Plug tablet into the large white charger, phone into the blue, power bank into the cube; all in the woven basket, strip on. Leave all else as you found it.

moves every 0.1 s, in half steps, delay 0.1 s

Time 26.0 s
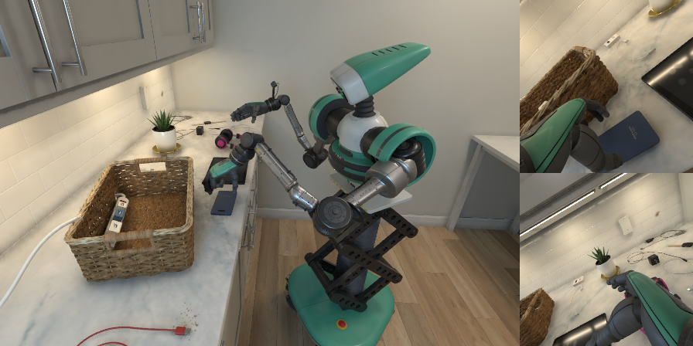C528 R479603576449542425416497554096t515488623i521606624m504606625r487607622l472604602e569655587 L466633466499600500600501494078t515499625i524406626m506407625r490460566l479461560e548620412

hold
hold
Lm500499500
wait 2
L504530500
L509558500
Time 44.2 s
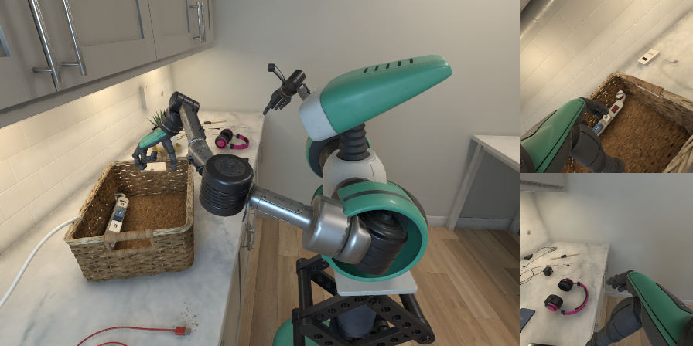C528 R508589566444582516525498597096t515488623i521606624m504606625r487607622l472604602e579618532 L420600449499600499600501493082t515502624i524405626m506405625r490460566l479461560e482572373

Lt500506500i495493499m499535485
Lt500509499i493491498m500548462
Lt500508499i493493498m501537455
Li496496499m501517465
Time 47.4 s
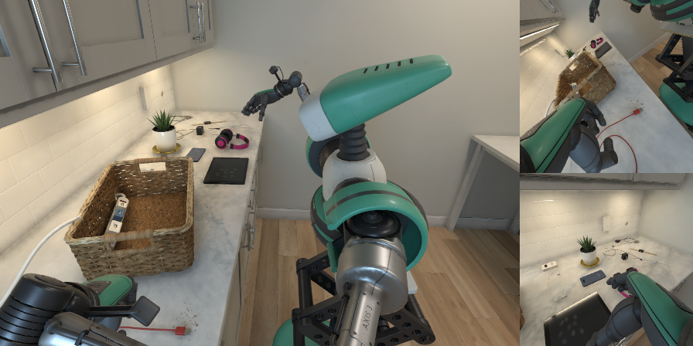C528 R490589543453580462437500578096t515488623i521606624m504606625r487607622l472604602e575621532 L445614320499600506503506400012t517472606i517434607m506457575r490460566l479461560e521592289

R485500483498480501500 L515574423499510498500
R485500483501480502500 L513582432
R485498483501478502500 L512586435
R487498486500482500500 L511572448
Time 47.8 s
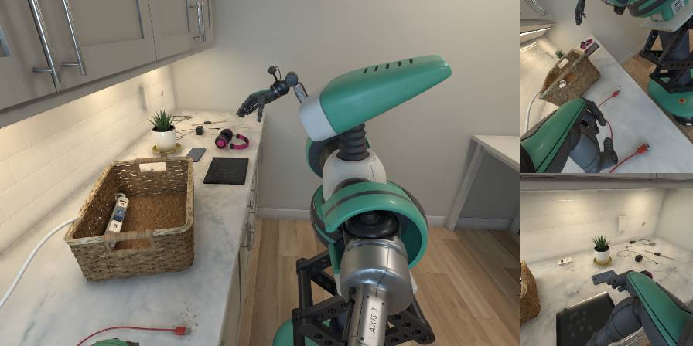C528 R487589539459579455426500567096t515488623i521606624m504606625r487607622l472604602e573620532 L448631305500600506499506400012t517472606i517434607m506457575r490460566l478461560e525594288

L505538473
R499500498498498501500
hold
L501498502
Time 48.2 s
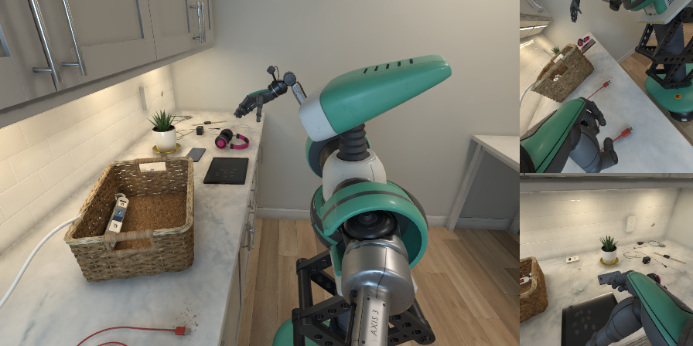C528 R486589538461579452423500564096t515488623i521606624m504606625r487607622l472604602e573619533 L449636301500600505499505400012t517472606i517434607m506457575r490460566l478461560e525595287

R501500502
L502504499
L504530500
R500500500 L508560498500498500500
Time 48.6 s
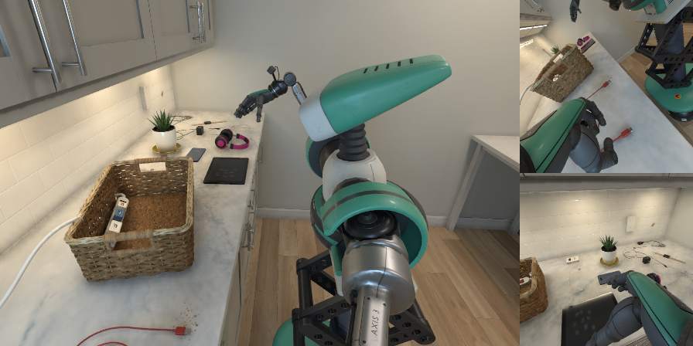C528 R486589538461579452423500564096t515488623i521606624m504606625r487607622l472604602e573620533 L449637301500600505499505400012t517472606i517434607m506457575r490460566l478461560e525595287

L508556498
L504532498
L500516500
L501512502
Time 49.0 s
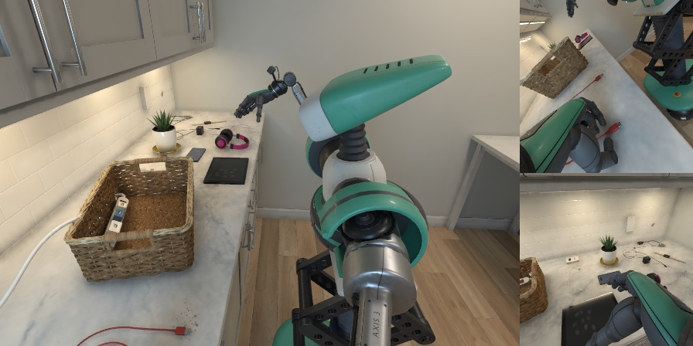C528 R486589538460579453423500564096t515488623i521606624m504606625r487607622l472604602e573620533 L450647301500600505500505400012t517472605i517434607m506457575r490460566l478461560e527596287

L501510502t500500501
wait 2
L501504502t501496502i501504501
L501500502t501496501
Li501505500
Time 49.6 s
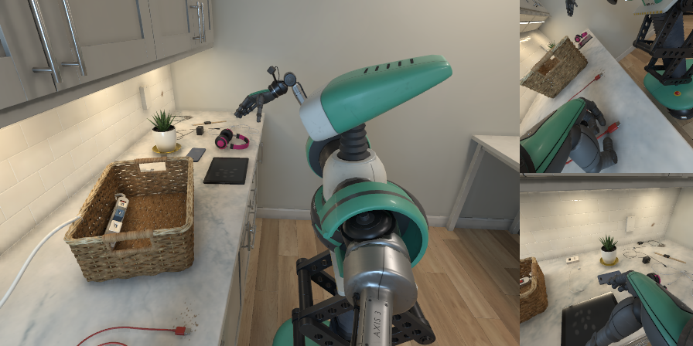C528 R486589538461579452423500564096t515488623i521606624m504606625r487607622l472604602e573620533 L450647301500600505500505400010t517471606i518435608m506457575r490460566l478461560e527596287

Li500505500
Lt500498501i500505500
Li500505500
Lt500497500i500505500
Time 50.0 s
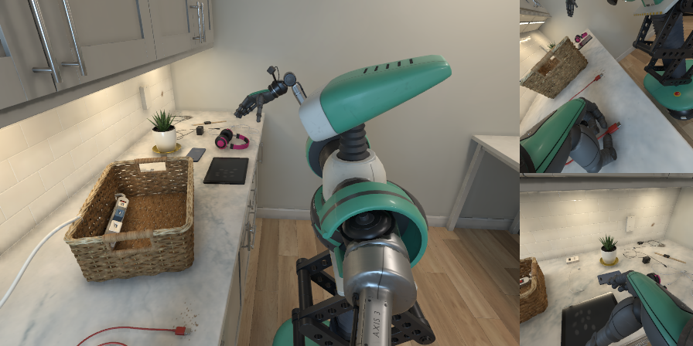C528 R486589538460579452423500564096t515488623i521606624m504606625r487607622l472604602e573620533 L450647301500600505500505400004t517468606i518440608m506457574r490460566l478461560e527596287

Lt500497500i500505500
L498502501t500497500i500505500
Lt500497500i500505500
Lt500497500
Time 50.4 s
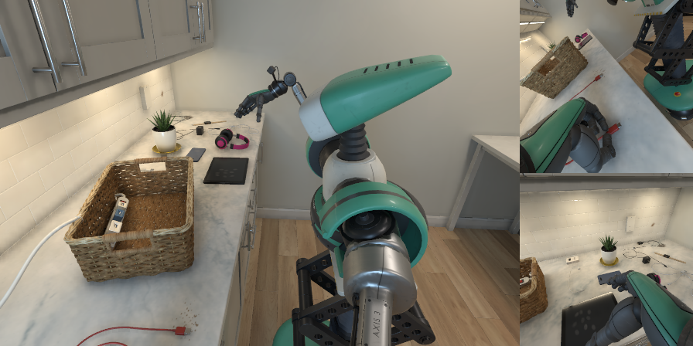C528 R486589538460579452423500564096t515488623i521606624m504606625r487607622l472604602e573620533 L450647301500600505500505400000t517464606i519446608m506457574r490460566l478461560e527596287

Lt500497500i500502500
Lt500500499i500502499
Lt501497498i501505498m500500498r500500498l500500498
Lm500500497r500500497l501500497
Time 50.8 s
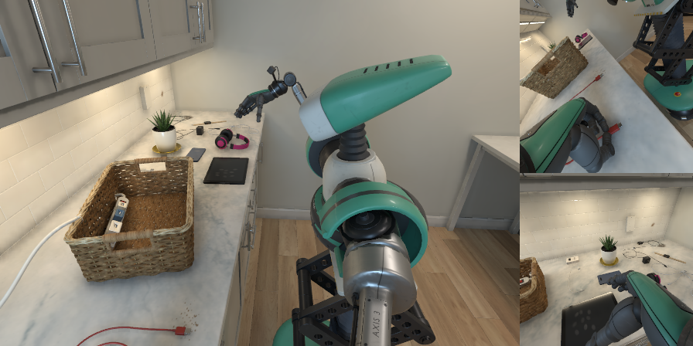C528 R486589538460579452423500564096t515488623i521606624m504606625r487607622l472604602e573620533 L450647301500600505500505400000t517463606i519448608m506457574r490460566l478461560e527596287

L500500500m500500497
L502492499i501504498m500500497r500500497l501500497
L501484497m500500497r500500497
L499476498t500496498
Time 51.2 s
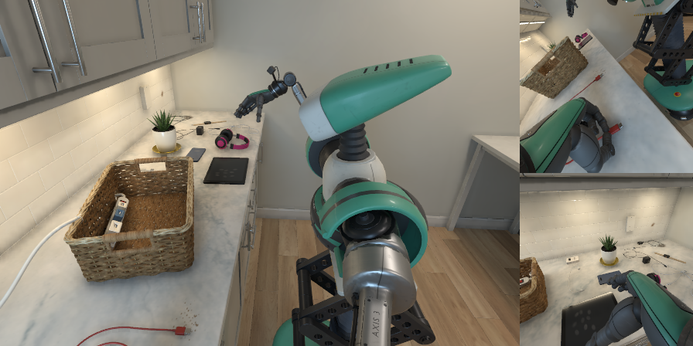C528 R486589538461579452423500564096t515488623i521606624m504606625r487607622l472604602e573620533 L450646301500600505500505400000t518463606i520449608m506457570r490460563l479461556e527596287

L500472500m500500497r500499498l500499498
L501468502t500497499i500503498m500499498
L500466500
L500478500r499499499
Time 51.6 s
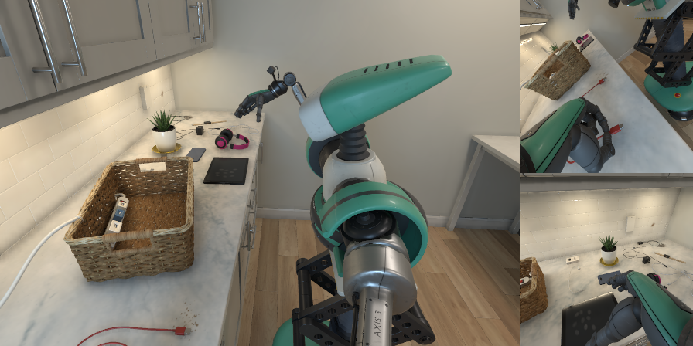C528 R486589538461579453423500564096t515488623i521606624m504606625r487607622l472604602e573620533 L450640301500600505500505400000t518463606i520449608m506456567r491459560l479460554e527595287

L500492500
hold
hold
L502478504501484502500t500496498i501504497m500500499
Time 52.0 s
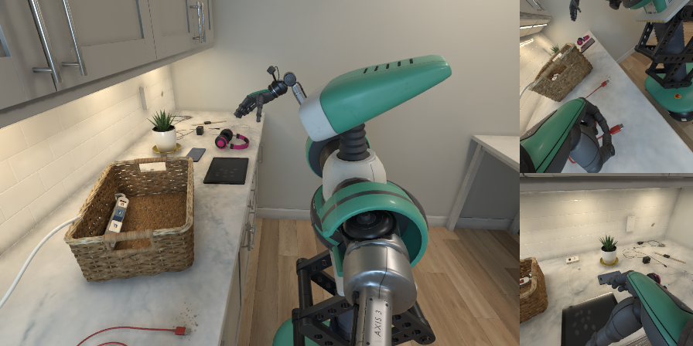C528 R486589538461579453423500564096t515488623i521606624m504606625r487607622l472604602e573620533 L450638301500600505500505400000t518463606i519449608m506456567r490459560l479460554e527595287

L504456509502468504500r500499499l500499499
L506446513500462504500
L505448515500464504500m500500499
L504452518500464504500r500500499
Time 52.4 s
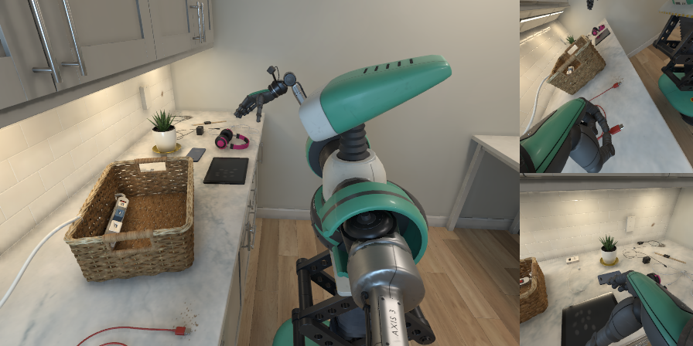C528 R486589538460579453423500564096t515488623i521606624m504606625r487607622l472604602e573620533 L451628303496600505524505403000t518463606i520449608m506456566r490458559l478459553e536591284

L504456522500462504500
L505458531501462506500
L508460536501464506500
L508462540500464504500
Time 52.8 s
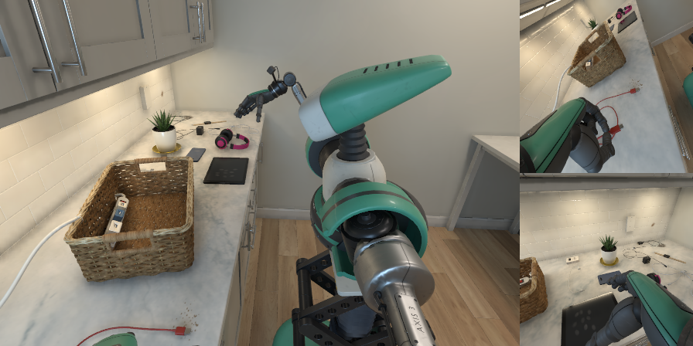C528 R486589538461579453423500564096t515488623i521606624m504606625r487607622l472604602e573620533 L452620308492600503546506412000t518463606i520449608m506456565r490458558l478459553e544588283

L507466543500462504500
L507468548500462504500e533492500
L506468550502464504500e524498500
L507470552503464505500
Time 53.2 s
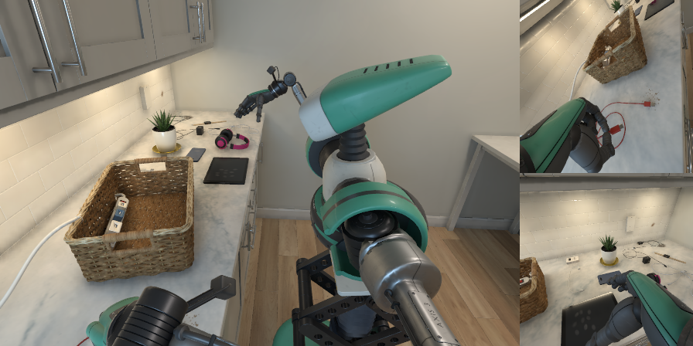C528 R486589538461579453423500564096t515488623i521606624m504606625r487607622l472604602e573620533 L453613318488599500568508427000t518463606i520449608m506456565r490458558l478459553e552585283

L507472552501462506500
L508472556500462504500
L508474560500464504500
L507480567500464504500m500500501r500500501
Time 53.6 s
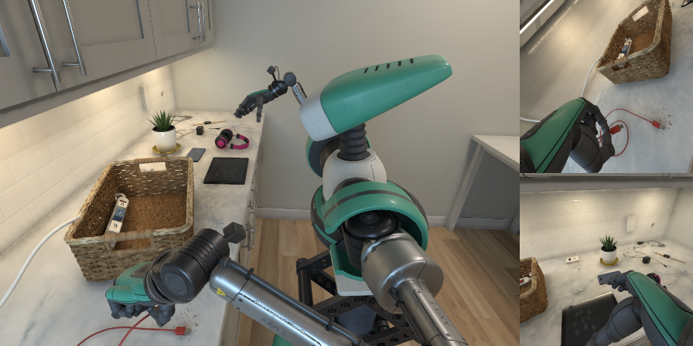C528 R486589538461579453423500564096t515488623i521606624m504606625r487607622l472604602e573619533 L454606331485599496586511451000t518463606i520449608m506456565r490458558l478459553e553584283

L507482572502464504500l501501501
L508486578502462504500m500500502
L507490583500462504500r500501501l500501501
L507494587500462504500m500500502r500501501l500500501
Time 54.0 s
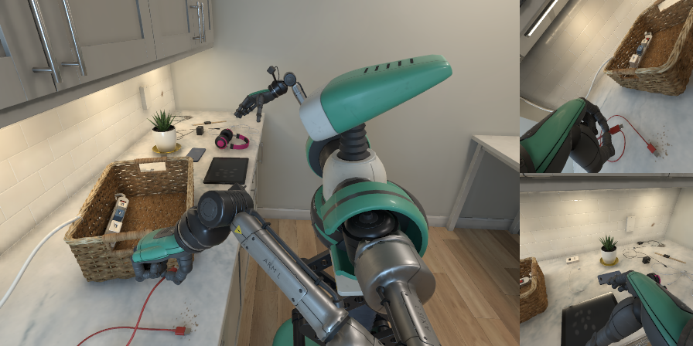C528 R486589538460579453423500564096t515488623i521606624m504606625r487607622l472604602e573619533 L456603347484598491596514476000t518463606i520449608m506456567r490458559l479460554e539588284

L506494588500464504500
L506494590501464506500r500500501e351526565
L508496584500466504500e363512579
L507496554499478503500
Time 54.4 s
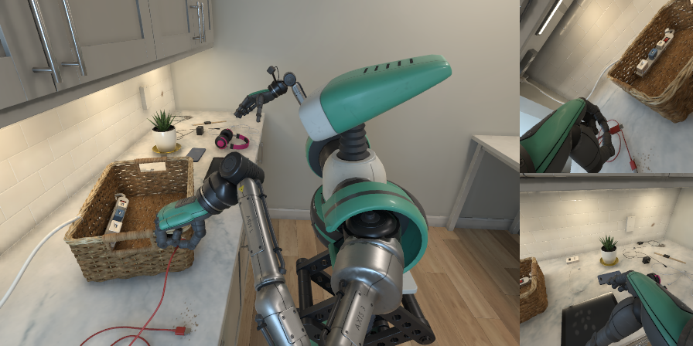C528 R486589538461579453423500564096t515488623i521606624m504606625r487607622l472604602e573619533 L457603363482598488598518499000t518463606i520449608m506456568r490459560l478460555e516593292

hold
L502500499
hold
Lm500500499r500500499
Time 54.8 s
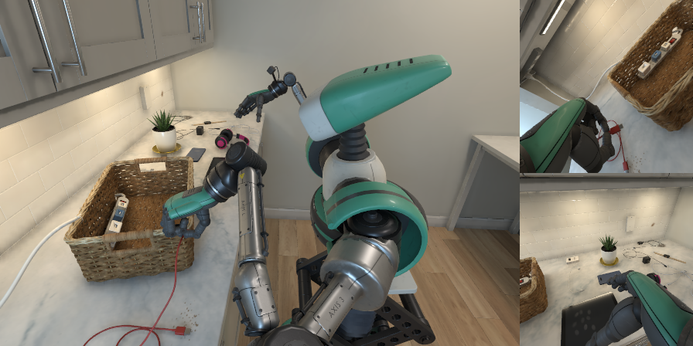C528 R486589538460579453423500564096t515488623i521606624m504606625r487607622l472604602e573619533 L458602368483598487598518505000t518463606i520449608m506456568r490459561l478460555e505594299

Lm500500498r500499498l500500499
hold
Lm500500498r500499498l500499498 B500499500
L500500500 B500495500
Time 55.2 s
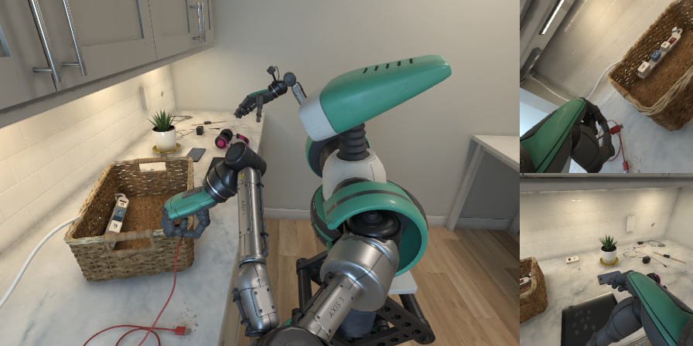C528 R486589538461579453423500564096t515488623i521606624m504606625r487607622l472604602e573620533 L458602368483598487598518505000t518463606i520449608m506456566r490458559l478459553e505594299

B499489500
B498482500
R502502508500500500500 B498476500
R503502505 B498471500
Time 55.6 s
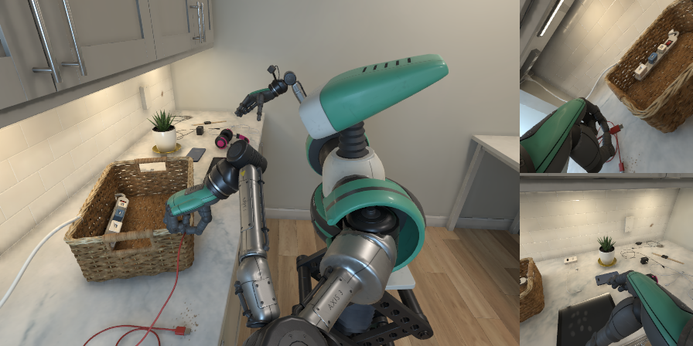C528 R487589544461579453423500564096t515488623i521606624m504606625r487607622l472604602e574619540 L459603374483598487598518505000t518463606i520449608m506456565r490458558l478459553e506594306

B497466500
B497461500
B497457500
B496453500
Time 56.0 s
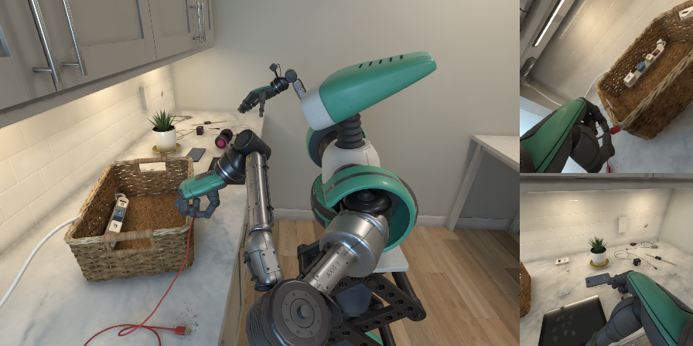C528 R489589560461579453423500564096t515488623i521606624m504606625r487607622l472604602e576620555 L461603390483598487598518505000t518463606i520449608m506456565r490458558l478459553e509594322

B496450501
B496447501
B496445500
L500500500500498500500 B495443500
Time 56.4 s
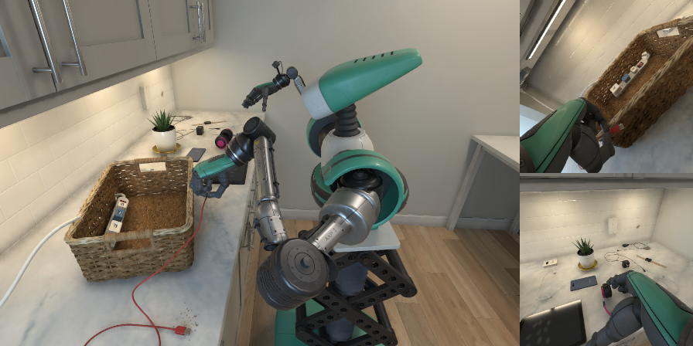C528 R493589582461579453423500564096t515488623i521606624m504606625r487607622l472604602e580620578 L465603412483598487598518505000t518463606i520449608m506456565r490458558l478459553e512594344

B495442500
B495442500
B495442500
B495443500
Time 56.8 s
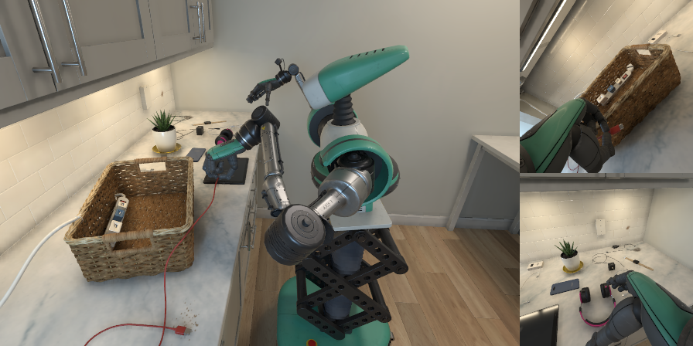C528 R497589607461579453423500564096t515488623i521606624m504606625r487607622l472604602e584620602 L469602437483598487598518506000t518463606i520449608m506456565r490458558l478459553e516594368

B496445500
L500498500 B496448500
B496450501
B496453501
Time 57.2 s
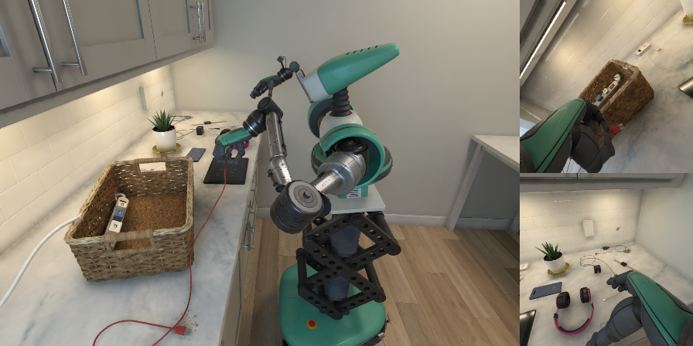C528 R500590630461579453423500564096t515488623i521606624m504606625r487607622l472604602e587620624 L472602460483598486598518506000t518463606i520449608m506456565r490458558l478459553e520594391

B497458500
B497462500
B497467500
B498472500
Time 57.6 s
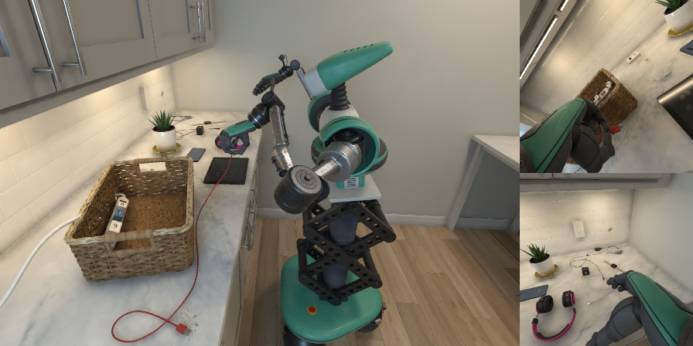C528 R502590645461579453423500564096t515488623i521606624m504606625r487607622l472604602e589620638 L475602475483598486598518506000t518463606i520449608m506456565r490458558l478459553e522594404

B498478500
B499483500
B499489500
hold
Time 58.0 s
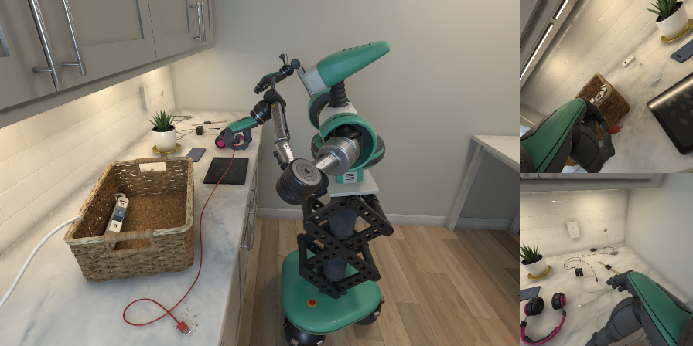C528 R504590654461579453423500564096t515488623i521606624m504606625r487607622l472604602e591620648 L476602484483598486598518506000t518463606i520449608m506456565r490458558l478459553e524594415

hold
hold
hold
hold
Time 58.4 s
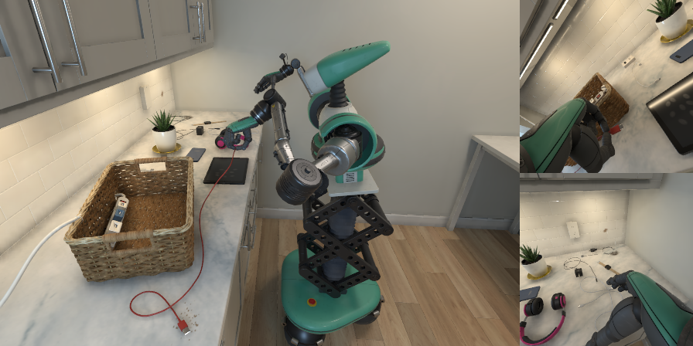C528 R504589653461579453423500564096t515488623i521606624m504606625r487607622l472604602e591620649 L476602483483598487598518506000t518463606i520449608m506456565r490458558l478459553e524594415

hold
Rm500499500
Ri498500500m500488501r500494501l500499500
Ri496500500m500457488r500467498l502482507
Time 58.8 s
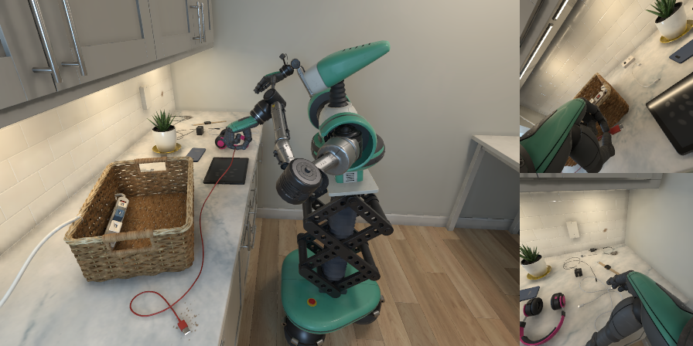C528 R504589654461579453423500564096t515488623i521606624m504604626r487606622l472604602e591620649 L476602484483598487598518506000t518463606i520449608m506456565r490458558l478459553e524594415

Ri495500500m501442464r502438474l505451500
Rm502455454r502444453l507437475
Ri498500500m502479465r503468451l505455455
Rm501495485r502493471l503483458
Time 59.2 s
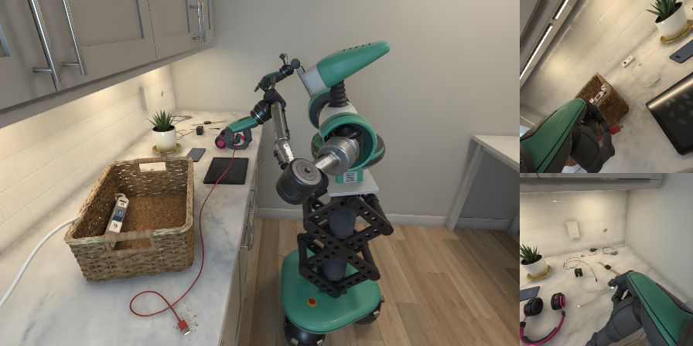C528 R504589654461579453423500564072t515488623i516604624m506545582r490541580l478539582e591620649 L476602484483598487598518506000t518463606i520449608m506456565r490458558l478459553e524594415

Rm501498493r500499490l500499479
Rm500500495l501500496
R495504489502494499500t500502501i500497501r500500496l501501497 L498502501
R487512467508480498500t500512503i500488503m500500497l501500497 L496510500m500500501r500500501l501501501
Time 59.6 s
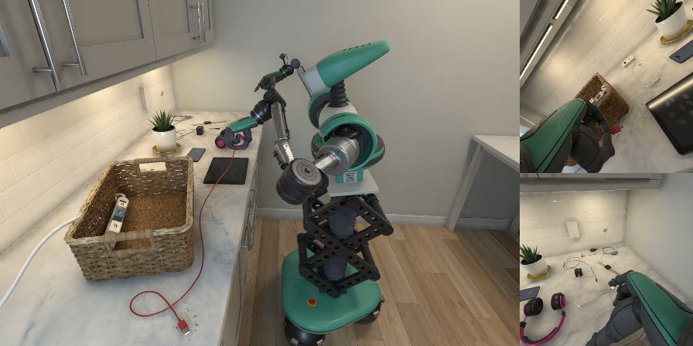C528 R504589653461579453423500564072t515488623i516605624m506544575r490540570l479538562e591620649 L476602483483598487598518506000t518463606i520449608m506456565r490458558l478459553e524594415

R478518448512470497500t500504501i500497501m500500499l500501498 L491518500m500500502r500501502
R475520441512466497500t500499500i500503499 L488520499502502499500l501501502
R475522441514464496500m500500501 L488520499
R475522441514464496500 L491518500
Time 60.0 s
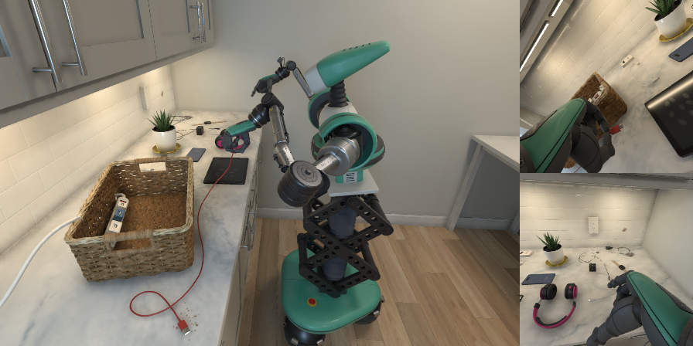C528 R500594643473583452411498545066t515492624i516602625m506544574r490540566l479539560e590619649 L474606483483598487598518505000t518463606i520449608m506456567r490459560l479460554e524595414

R475522441512466497500 L492518502503500501500
R477520440512466497500 L489518501
R477520440513466499500 L489518501502502499500
R475520441513466499500 L491518500502502499500
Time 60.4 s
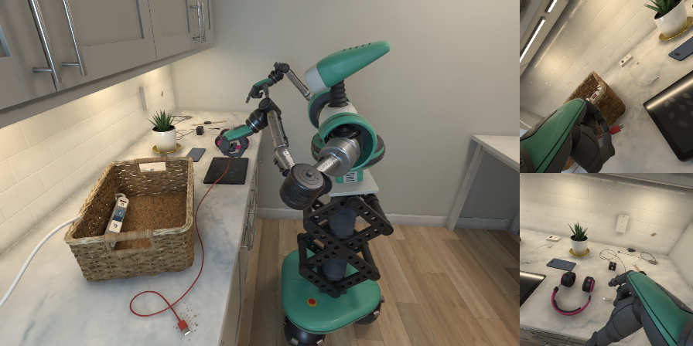C528 R495599629489589456402497517069t515490624i516604624m506544574r490540566l479539560e587613652 L472611484483598489598517505000t518463606i520449608m506456567r490459560l479460555e526597413

R477522440513466499500 L490518498
R477522440512466501500 L491520500
R477522440512466501500 L491520500502502499500
R477520440512466503500 L489518501
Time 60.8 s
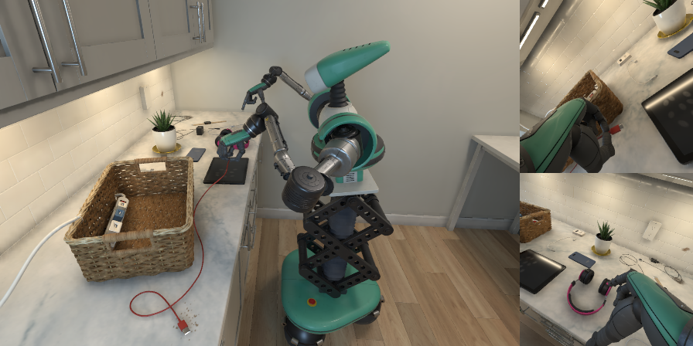C528 R491604618499592462400497495069t515490624i516604624m506544574r490540566l479539560e584608653 L470614484483598489598517505000t518463606i520449608m506456567r490459560l479460555e527598413

R477520440512466503500 L489518501503500501500
R478522439511466506500 L491518500
R478522439510466507500 L491518500
R478522438510466507500 L489518501502502499500
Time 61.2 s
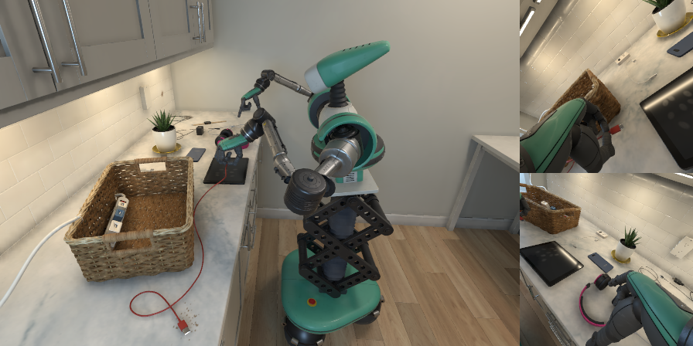C528 R486609604506596472406496466069t515490624i516604624m506544574r490540566l479539560e578593656 L467619484483598491598517505000t518463606i520449608m506456567r490459560l479460555e528600412

R476520438511466506500 L489518501
R478522438512464508500 L490518498
R478522438510464508500e457436487 L490518498503500501500
R478522438509466509500 L491518500
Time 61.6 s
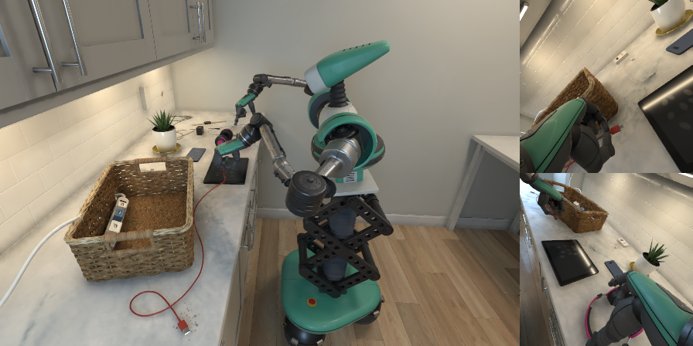C528 R481614591507598482418496443069t515490624i516604624m506544574r490540566l479539560e570577654 L465623484483598492598517504000t518463606i520449608m506456567r490459560l479460555e529601412

R478522438509466509500 L492518502502502499500
R478520439507466510500 L490518502
R480520439505464511500 L491520500
R479522437505464511500 L493520499
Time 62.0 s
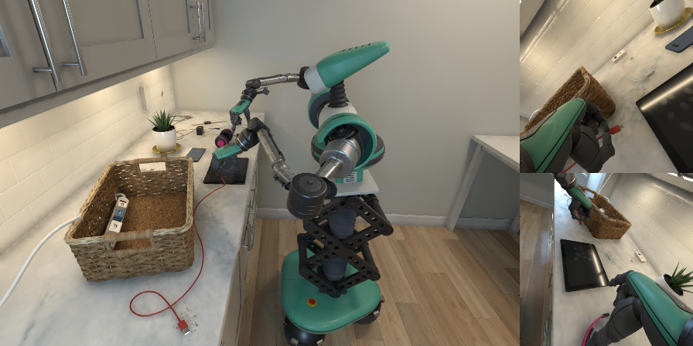C528 R476619579504599490436495424069t515490624i516604624m506544574r490540566l479539560e558567648 L463627484484598493599516503000t518463606i520449608m506456567r490459560l479460555e529603412

R480522439506466513500 L493520499503500501500
R480522439504466514500 L494520501
R481522440503466512500 L496520500
R481522440503466512500 L496520502500502500500e504498498
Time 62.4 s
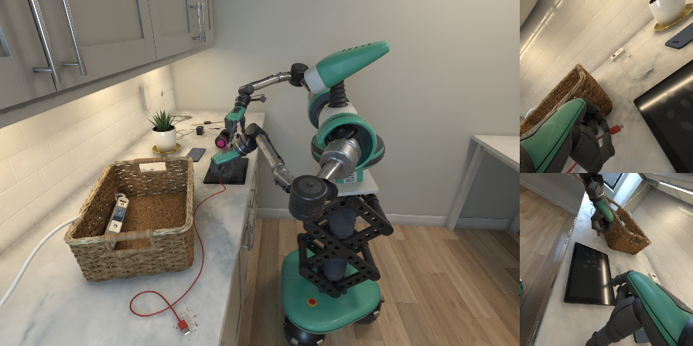C528 R472623567498600494455494411069t515490624i516604624m506544574r490540566l479539560e549564644 L462631484484598494599517503000t518463606i520449608m506456567r490459560l479460555e530604411

R481522440504466514500 L496522502
R481522440504466514500 L498520501
R482522442503466512500 L500520500
R482522442503466512500 L502520499
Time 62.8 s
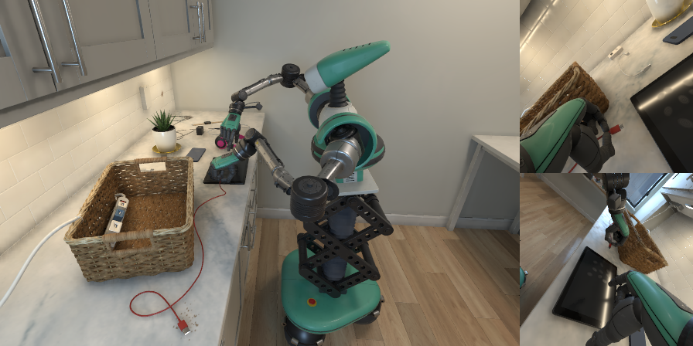C528 R467629554490599496482495402069t515490624i516604624m506544574r490540566l479539560e534564634 L461636484484598494599517502000t518463606i520449608m506456567r490459560l479460555e531605411

R484518452502472510500 L502516499
R493508475501486506500 L500508500
R499500494499496503500
hold
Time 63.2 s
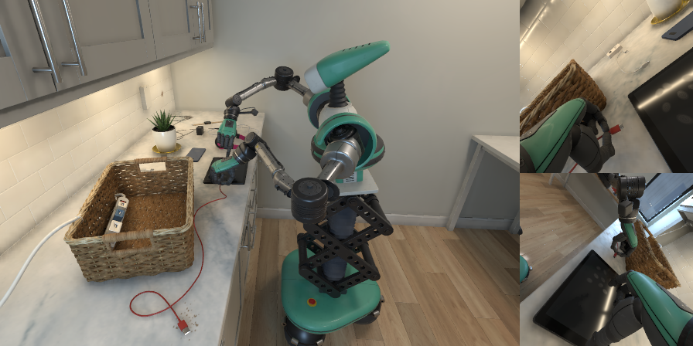C528 R465631547486599496495496400069t515490624i516604624m506544574r490540566l479539560e528566630 L461638484484598494599517502000t518463606i520449608m506456567r490459560l479460555e531605411

hold
hold
hold
hold
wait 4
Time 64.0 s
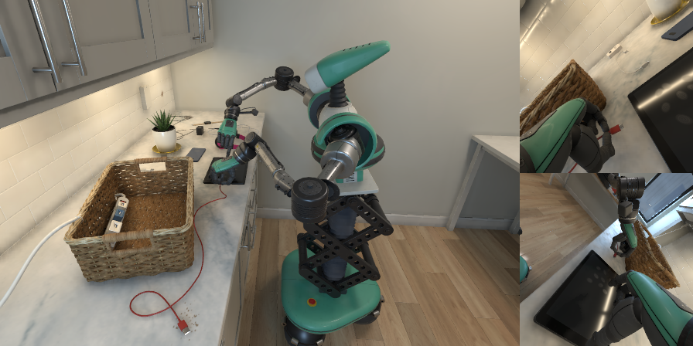C528 R465631547486599496495495400069t515490624i516604624m506544574r490540566l479539560e528566630 L461638484484598494599517502000t518463606i520449608m506456567r490459560l479460555e531605411

hold
hold
hold
R501498502
hold
hold
hold
R500500500
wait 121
R496520506500498500500 L503510505503498501500
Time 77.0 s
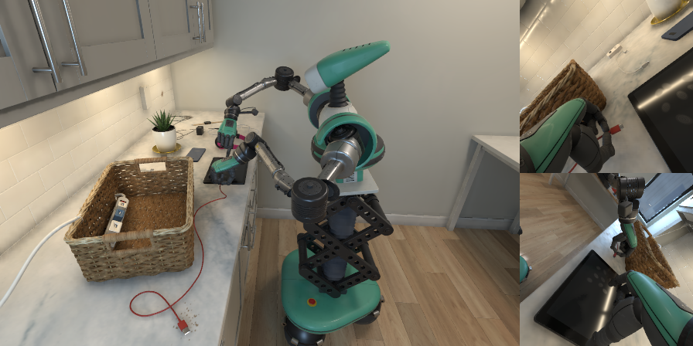C528 R465631548486599496495495400069t515490624i516604624m506544574r490540566l479539560e528566630 L461638484484598494599517502000t518463606i520449608m506456567r490459560l479460555e531605411

R492540512500496500500 L505518511504498500500
R492542510 L504520514506498499500
R496530502 L501516513
R501518493 L502514508504498500500
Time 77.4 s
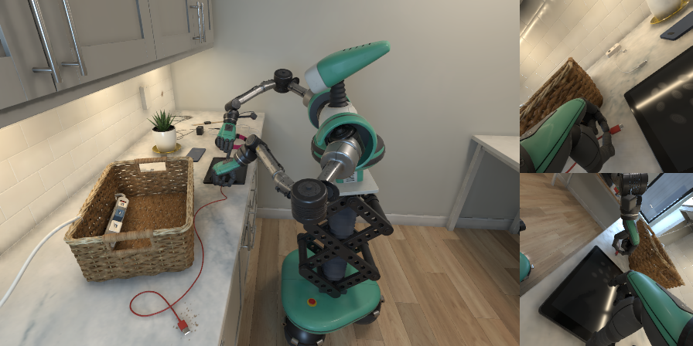C528 R464638549486599496497495400069t515490624i516604624m506544574r490540566l479539560e527570630 L462642486484599497599516505000t518463606i520449608m506456567r490459560l479460555e531607412

R502510490 L503512503504498500500
R501510493 L503508503
R500516496 L502504504
R499518498 L500502504
